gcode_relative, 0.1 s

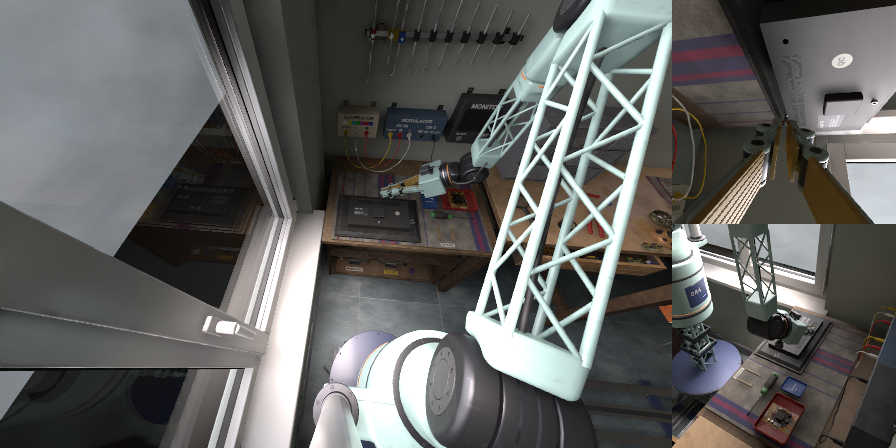R 728 56 120, 13 78 -61, -97 23 9, 8. Camera 50 216 882, 54 5 -84, 9 -100 0

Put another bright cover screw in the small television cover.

G91 G1 X-3.4 Y22.9 Z0.3 A3.1 B-1.4 C-3.1 S0.0
